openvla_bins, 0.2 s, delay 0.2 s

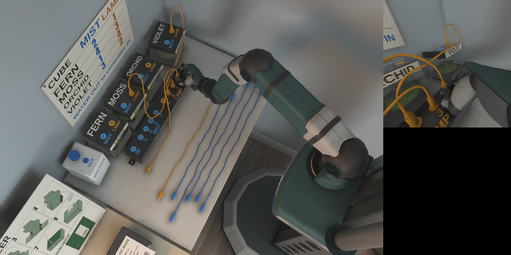R -62 -213 1496, -82 12 56, 7 -95 30, 3, tips 21 33 107, 19 56 107, 6 45 62. Base. Camera 1361, 2 -37 -93

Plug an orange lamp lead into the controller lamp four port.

128 128 128 128 128 128 0 128 128 128 128 128 128 128 128 128 128 128 128
